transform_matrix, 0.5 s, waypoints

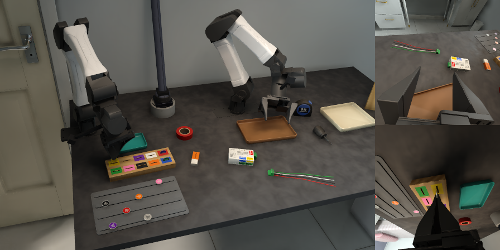R 284 -228 51, 2 29 -96, -100 -7 -4, 1. L 300 342 118, 75 -37 -56, -43 -90 2, 75. Camera 1180 -256 853, -76 23 -61, 27 96 3
right matrix: 0.080 -0.997 0.017 0.284 -0.956 -0.072 0.286 -0.228 -0.284 -0.039 -0.958 0.051; gripper: 0.001
left matrix: 0.510 -0.430 0.745 0.300 -0.226 -0.903 -0.366 0.342 0.830 0.018 -0.558 0.118; gripper: 0.075

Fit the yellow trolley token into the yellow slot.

right matrix: 0.083 -0.996 -0.011 0.283 -0.958 -0.083 0.275 -0.228 -0.275 -0.013 -0.961 0.045; gripper: 0.000
